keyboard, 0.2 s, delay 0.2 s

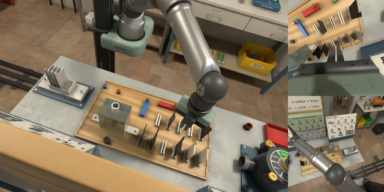R 219 572 295, 0 100 0, 82 1 -57, 6. Base. Camera 757, 10 81 58, 99 -13 0

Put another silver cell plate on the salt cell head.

> d15 f13 s9 q5 l1 z2
